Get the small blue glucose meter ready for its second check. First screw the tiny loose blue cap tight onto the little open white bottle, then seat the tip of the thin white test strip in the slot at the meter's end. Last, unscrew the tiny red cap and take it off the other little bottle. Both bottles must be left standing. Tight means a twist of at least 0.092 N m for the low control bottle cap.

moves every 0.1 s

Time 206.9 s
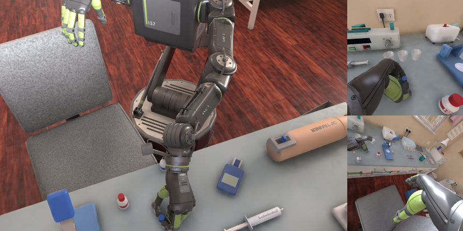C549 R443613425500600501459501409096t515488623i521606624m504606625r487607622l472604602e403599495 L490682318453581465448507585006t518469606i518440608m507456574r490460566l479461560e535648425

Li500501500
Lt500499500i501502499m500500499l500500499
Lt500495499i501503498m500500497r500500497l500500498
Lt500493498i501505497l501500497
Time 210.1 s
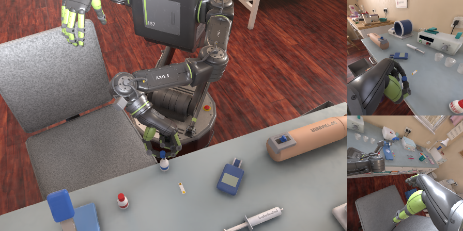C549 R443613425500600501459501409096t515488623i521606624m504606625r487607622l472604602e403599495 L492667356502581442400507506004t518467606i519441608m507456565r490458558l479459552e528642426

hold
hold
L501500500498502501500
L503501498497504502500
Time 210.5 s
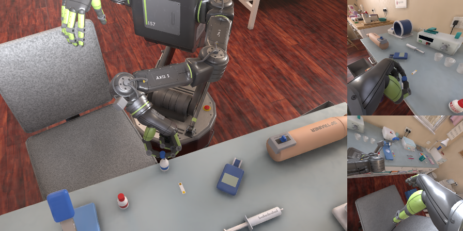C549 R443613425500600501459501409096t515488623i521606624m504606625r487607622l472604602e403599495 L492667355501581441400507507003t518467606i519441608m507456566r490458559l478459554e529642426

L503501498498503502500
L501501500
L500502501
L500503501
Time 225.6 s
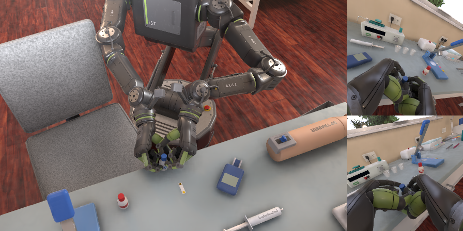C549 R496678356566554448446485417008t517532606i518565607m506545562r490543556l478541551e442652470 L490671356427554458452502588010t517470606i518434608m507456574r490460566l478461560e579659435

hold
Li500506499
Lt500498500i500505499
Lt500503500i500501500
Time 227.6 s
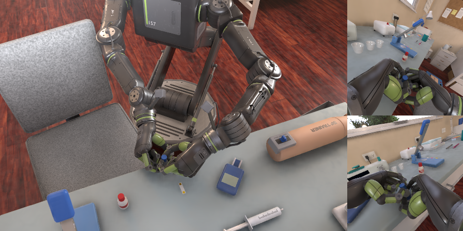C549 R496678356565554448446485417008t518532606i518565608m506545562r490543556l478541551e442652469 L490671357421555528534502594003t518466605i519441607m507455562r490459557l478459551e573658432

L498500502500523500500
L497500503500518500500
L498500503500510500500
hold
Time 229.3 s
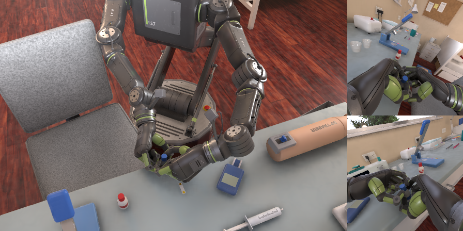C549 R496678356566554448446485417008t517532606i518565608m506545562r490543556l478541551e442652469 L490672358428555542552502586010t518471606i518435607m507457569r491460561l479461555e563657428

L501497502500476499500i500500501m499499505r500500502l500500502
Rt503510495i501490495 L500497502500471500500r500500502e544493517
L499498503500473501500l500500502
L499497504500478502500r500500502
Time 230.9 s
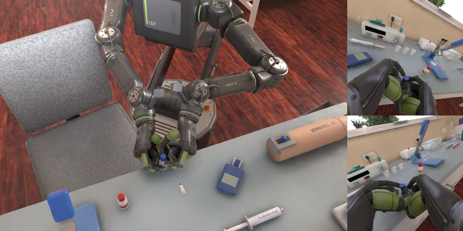C549 R495678356566554448446485417008t519532606i518565607m506545562r490543556l478541551e441652469 L490671356427554458452502588009t517470606i518435608m506456574r491460566l478461559e579658435

L497499501
Lt501497501i500505500
Lt501497500
L497499501t501497500i500505500
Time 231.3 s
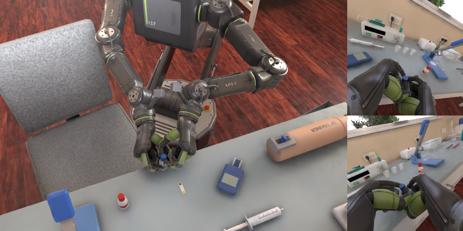C549 R496678356566554448446485417008t518532606i518565607m506545562r490543556l478541551e442652470 L490671356427554459452502588006t517468607i518438608m506456574r491460566l478461560e579658435

Li501506500
Lt500501499i500503498
Lt501497498i501505497m500500498r500500498l501500498
Lt501493496i501507495m500500497r500500497
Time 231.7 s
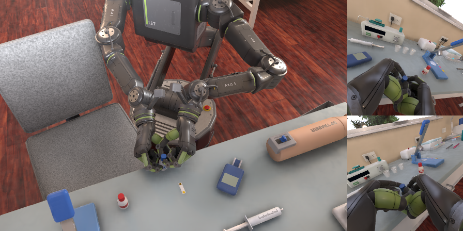C549 R496678356566554448446485417008t518532606i518565607m506545562r490543556l478541551e442652469 L490671356427554458452502588004t517467606i518441608m506456574r491460565l478461559e579658435

Ll501499497
L499500501500502499500t502492497i502509496m500500497r499500497
L499500501500511499500m500500497r499500497l501500498
L499500500500520500500m500500497l500500498
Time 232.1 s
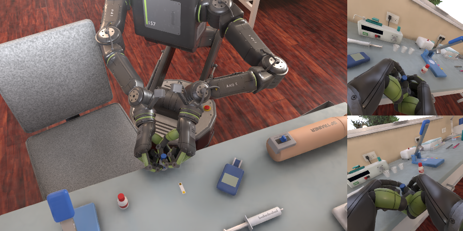C549 R496678356566554448446485417008t518532606i518565607m506545562r490543556l478541551e442652470 L489671356426555461455502589002t518466605i519441607m506456570r490460562l479460556e580657435

L500499500500523500500m500500497r500500497l500500498
L501499500500522500500
L500499500500521500500m500500497r500499497l500499498
L500499500499521499500e498496498
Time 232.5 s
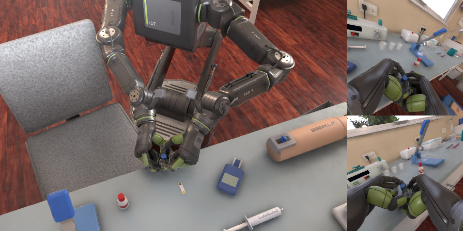C549 R496678356566554448446485417008t519532606i518565607m506545562r490543556l478541551e442652470 L489672357417554492491501600002t518466606i519442607m506456567r490460559l479460554e584653437

L500499500499520499500t500492496m500500497r500499498l500499498
L499499500500520500500
Rt500511495i501491497 L499498500500522500500e478518492
L499499500500526500500m500499499r500499499l500499499
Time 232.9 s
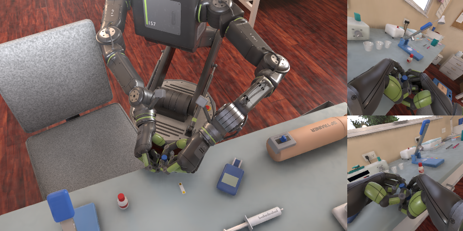C549 R496678356565554448446485417008t519532606i518565607m506545562r490543556l478541551e442652469 L490671357418555517521502598002t518466606i519442607m506456564r490459557l478459552e578656434

L498500501500528500500
L497500502499526500500
Rt500510495i502489495 L498500503499521500500t500493497i500507497r500499500
L498500504500514500500t500497499i500503499
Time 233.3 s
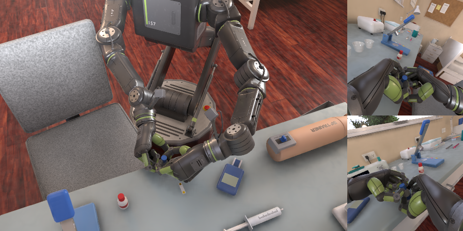C549 R496678356566554448446485417008t519532606i517566608m506545562r490543556l478541551e442652469 L490671357429554544554503584003t518466606i519442607m506455563r490458556l478458551e560656427

Lt500501500i500499500r500501500
Lt500503500i500497500r500501500
Lt499505500i500496500
hold
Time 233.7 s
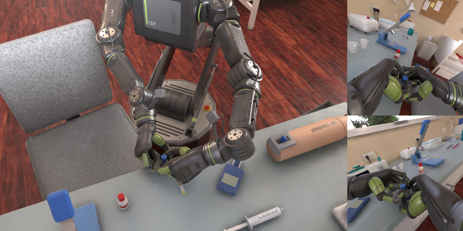C549 R496678356566554448446485417008t518532606i517565607m506545562r490543556l478541551e442652469 L490672358431554548558502581006t519469606i519440607m506455563r490458556l478458551e556654426

Lt500503500
Lt500500499i500498500m500501503r500501502l500501502
Lt500499500m500500506r500501506l500501503
L500498501500494500500i499498500m500500506l501502505
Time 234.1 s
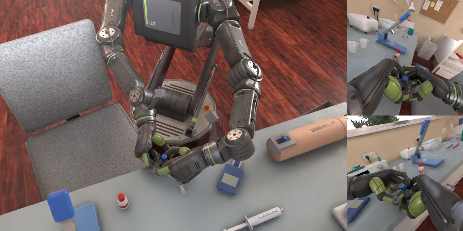C549 R496678356566554448446485417008t518532606i518565607m506545562r490543556l478541551e442652469 L490672358431555548559502581010t518472606i519436608m506456566r490459558l478459553e556654426

L501498501500486500500m500500506l501501503
L502498502500481500500m500501505r500500502l500500502
L501497502500476500500r500500502l500500502
L500497502500472500500m500500502e542492516
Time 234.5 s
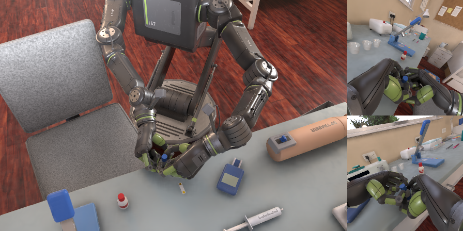C549 R496678356565554448446485417008t518532606i518565607m506545562r490543556l478541551e442652469 L490672357421555528534502594010t518471606i518435608m506457572r490460563l478460556e573659432

L499498504500474500500m500500501r500500502
L499497504500478501500r500500502l500500501
L498498503500481501500m500500501
L499498502500480501500
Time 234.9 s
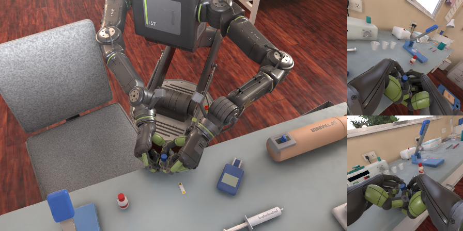C549 R496678356565554447446485417008t518532606i518565607m506545562r490543556l478541551e442652469 L490672357416555499500502600010t518471606i518435608m506457573r490460565l478460558e583652436

L499498502500479500500l501501502
L500498502500478500500
L499498501500477501500l501501501
L499498501500476501500
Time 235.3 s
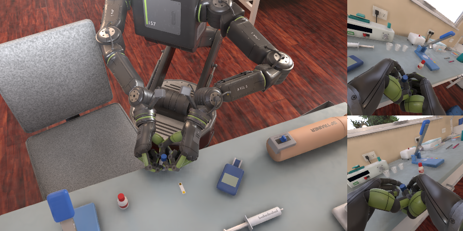C549 R496678356565554448446485417008t518532606i518565607m506545562r490543556l478541551e442652469 L490672357420555476473502596010t517471606i518435608m506457574r490460566l479461560e583655436

L499498501500479501500t500501500
L498498502
L498498502500497500500
L498499501t501503501
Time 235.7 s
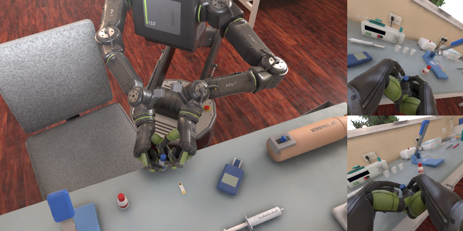C549 R495678356566554448446485417008t518532606i518565607m506545562r490543556l478541551e442652469 L490671356427554459452502588009t517469606i518435608m506457574r490460566l479461559e579657435

hold
hold
L497499502
Lt501497500i500505500
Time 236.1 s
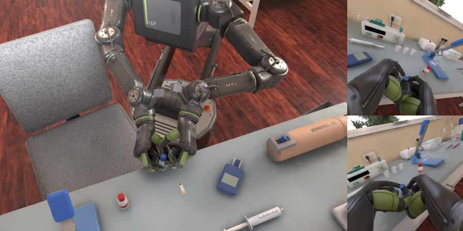C549 R495678356566554448446485417008t518532606i518565607m506545562r490543556l478541551e441652470 L490671356427554459452502588009t517470606i518435608m506457574r490460566l479461559e579657435

hold
Lt501497500i501505500
Lt501498500i501505500
Lt500502500i500501499
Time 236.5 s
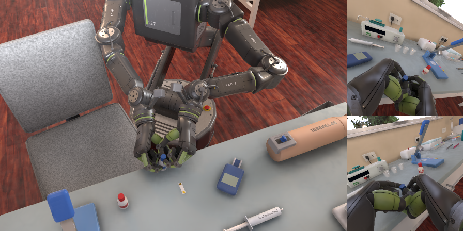C549 R495678356566554448446485417008t518532606i518565607m506545562r490543556l478541551e442652469 L490671356427554459452502588004t517467606i518439608m506457574r490460566l479461559e579658435

Lt501499498i501504497m500500499r500500499l500500499
Lt501495497i501507496m500500497r500500497l500500497
L498500501t502493497i502508496
L498500501500503499500t501492497i501509496m500500497r500500497
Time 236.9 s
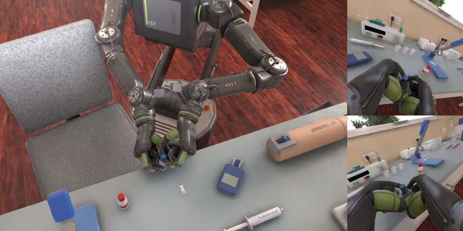C549 R495678356566554448446485417008t518532606i518565607m506545562r490543556l478541551e442652469 L490671356427554459452502588003t517467605i519440607m506457571r490460563l479461557e579658435

L498500500500512499500m500500497r500500497l501499498
L498500500500520499500t501492496m500500497l501499498
L499500500500523500500m500500497r500500497l501499498
L499500500501522500500m500500497r500500497l500500498
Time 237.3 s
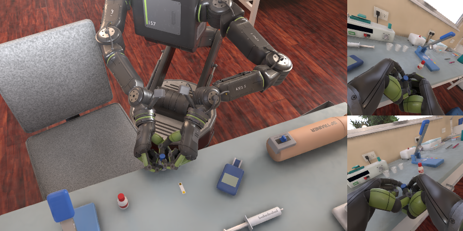C549 R496678356566554447446485417007t518532605i518565607m506545562r490543556l478541551e442652470 L489672357419555478475502597003t517466606i518440607m506457568r491460560l479460555e583655437

L500500499500521500500
L499500500500521500500m500500497r499499498l500500498e497498498
L499500499500520499500
L499500500500520499500e486514495
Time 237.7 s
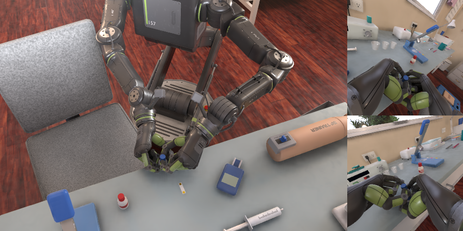C549 R496678356566554448446485417008t518532606i517565607m506545562r490543556l478541551e442652469 L489672357416555504506501600003t518466606i518441607m506457564r490459558l479460553e582653436

L499499500500522500500m500499498r500499499l500499499
L498500500500527500500e463518487
L497500501499528500500
L497501502500525501500m500499500r500499499l500499499
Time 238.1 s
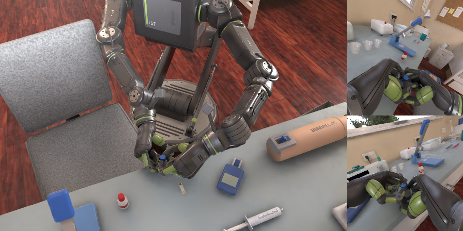C549 R496678356566554448446485417008t518532605i517565607m506545562r490543556l478541551e442652469 L489672357424555534542502591003t518467606i518441607m506456563r490458557l478459552e568659431

L497500502500520500500t500493497i501507498
L498500503500512500500t500497499i501503499
L498500504500505499500t500501500i500499500m500501500r500501501l500501501
Lt500503501i500497500
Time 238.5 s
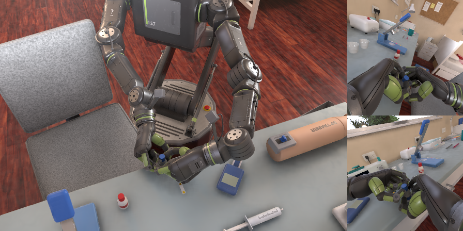C549 R496678356566554448446485417007t518532605i518565607m506545562r490543556l478541551e442652469 L489671358431554547558503582004t519467606i519441607m506455563r490458556l478458551e556655427

Lt500504500i499496500
hold
Lt500502500
Lt500501500
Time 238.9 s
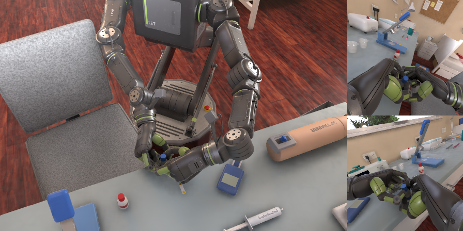C549 R496678356566554448446485417007t518532606i518565607m506545562r490543556l478541551e442652469 L489672358431555548558502581009t519471606i518438607m506456563r490459557l478459552e556655427

L500499501500499500500i500498500
L501499501500493500500t500500499
L501498501500486500500
L501497502500480500500
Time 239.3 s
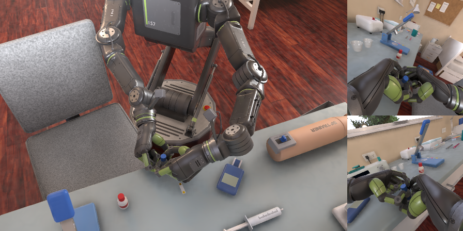C549 R496678356566554448446485417007t518532606i518565607m506545562r490543556l478541551e442652469 L489672358427555541550502587011t519472606i518436607m506456563r490459557l478459552e563658429

L501497502500475500500
L500498503500472500500i500501500
L499497503500475501500e530489512
L498497503500478501500
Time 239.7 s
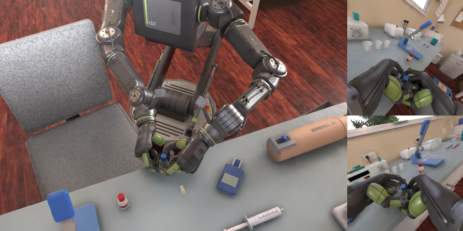C549 R496678356566554448446485417007t518532606i518565607m506545562r490543556l478541551e442652469 L489672357417555510514502599010t519472606i518436607m506456563r490459557l478459552e580658435

L499498503500480500500i499499500m500500505r500500503l501500502
L499498503500480500500t499500501m500500506r500501504l500500503
L499498502500478501500i500499501m500500506l500501503
L499498501500476501500m500500506
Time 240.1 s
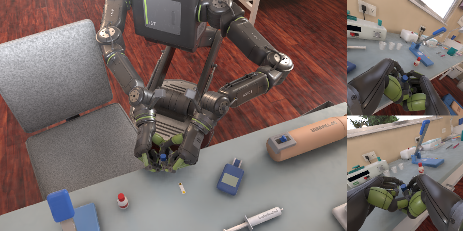C549 R496678356565554448446485417007t518532606i518565607m506545562r490543556l478541551e442652470 L489672357418555485483502599010t518471606i518435607m506456568r490460561l478459555e583656437

L499498501500475501500r500500502l500500502
L499498501500476501500l501500502
L498498502500481501500m500500501r500500502
L497498502500490500500r500500502
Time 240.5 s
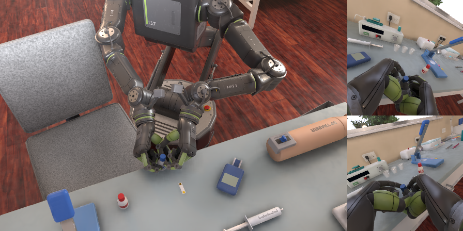C549 R495678356566554448446485417007t517533605i518565607m506545562r490543556l478541551e441652470 L490672356427554459452502588009t517470606i518435608m506456572r490460563l478460557e578661435

Lr500500502l500500501
L497499501
Ll500501501
Rt502514493i503485493 L497499501500502500500t502503501
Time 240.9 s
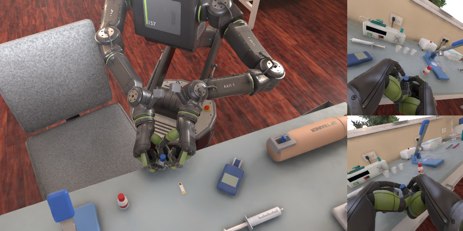C549 R495678356566554448447485417007t517533605i518565607m506545562r490543556l478541551e441652469 L490672356428554457450502587009t516470606i518435608m506456573r490460565l478460558e578661435

Rt502515492i503484492 L497499501500505501500
Rt502517492i503483492 L498499502500505501500t501502500i500505500m500500502r500500501l501500501
L498499502500503501500t501501500
Li501505500
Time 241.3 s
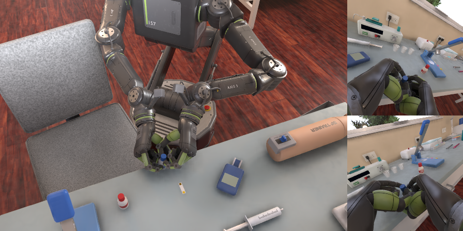C549 R496677356566554448447485417006t517533605i518564607m506545562r490543556l478541551e441652470 L490672356424553462456502590007t517469606i518439608m506457574r490460565l479461559e579661436

Li501505500
Li501505500
Lt501499499i500503498
Lt501491496i501509494m500500497r500500498l500500498
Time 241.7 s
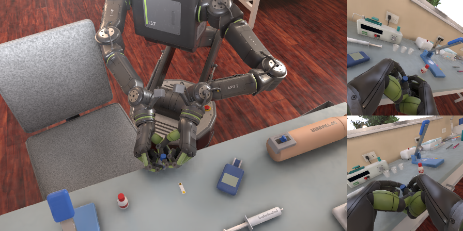C549 R496677356566554448446485417006t517533605i518564607m506545562r490543556l478541551e442652469 L490672356424552462456502590005t517469606i519442609m506457574r490460566l479461559e579661436

Lt502484493i503514490r500500497
L499499501500503499500t503484492i504515489m500500497l500500497
L499500500500509499500t503483492i504518489m500500497r500500497e507493502
L499499500500515499500t502486494i503516491m500500497r500500497l501499498
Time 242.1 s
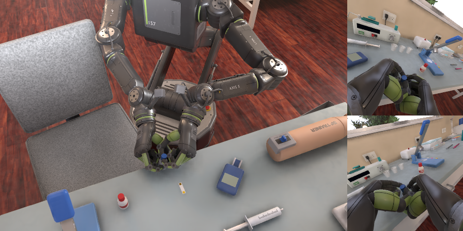C549 R496678356566554448446485417006t517533605i518564607m506545562r490543556l478541551e442652470 L489672356422553467462502593001t518465604i518442607m506456571r490460562l479461556e581659436

L500499500500518500500t501491496i502512494m500500497l501499498
L500499500500520500500t501494498i502509496m500500497r500500497l500499498
L500500500500520500500m500500497l500500498
L500500500500519499500t501492496m500500497r500499497l500500498e497499498
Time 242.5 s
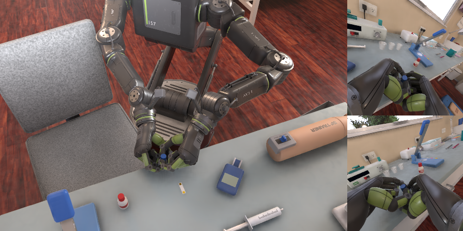C549 R496678356565554447446485417006t517533605i518564607m506545562r490543556l478541551e442652469 L489672357416553488487502599002t518466606i519442608m506456567r491460560l479460554e584655437

L500499500500519499500t500493496m500500497l500499498
L499499500500520500500t500491495i500510494
L499499500500521500500t501489494i501512493m500499498r499499499l500499499
L498500501500523500500t501487493i502514492r499499499l500499499
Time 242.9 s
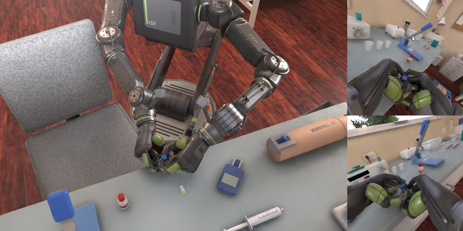C549 R496678356566554448446485417006t518534605i518565608m506545562r490543556l478541551e442652469 L489672357417553515519501598002t518466606i518443608m506456564r490459557l479459552e579657435

L498500501500524500500t501486492i503515491m500499499
L498499501499523500500t501484491i502516490r500499499
L498500502499521500500t501483490i502517489
L498500502500518500500r500499499
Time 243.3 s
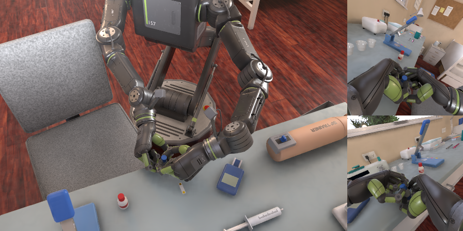C549 R496678356565555448446485417006t518534605i518565608m506545562r490543556l478541551e442652469 L489672358426553541550503587002t518466606i519443607m506455563r490458556l478458551e563658429

L498500503501513499500
L498500503500507499500
hold
hold
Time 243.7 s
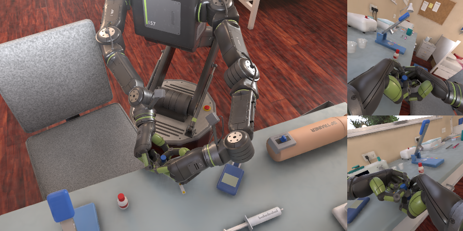C549 R496678356565554448446485417006t518534605i518565608m506545562r490543556l478541551e442652469 L489672358431553550560503580002t518466605i520443608m506455563r490457556l478458551e553653426

hold
Lt501491496i501509496
Ri504482490 Lt500501500i500501500
Lt500502500i500498500
